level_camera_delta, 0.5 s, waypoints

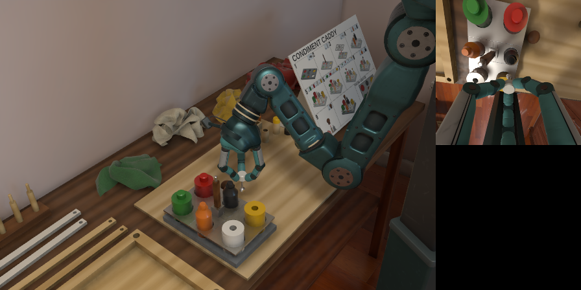R 22 716 869, 0 100 0, 87 0 48, 17, tips 0 -15 151, 15 9 151, -15 9 152. Base. Camera 887, -3 59 81, 100 5 0

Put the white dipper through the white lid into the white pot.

R476516404500489500485t500520489i475485483m525485483 B500500500
